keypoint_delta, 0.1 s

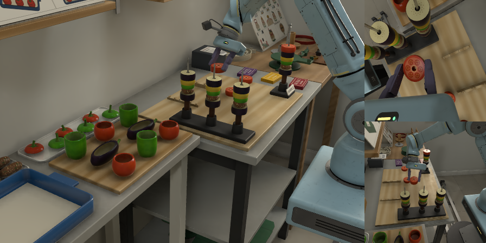R 110 449 1329, -45 79 -41, -68 -1 73, 43. Camera 636, 1 45 90, 100 -2 0

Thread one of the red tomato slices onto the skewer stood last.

R526477467516499496512500480
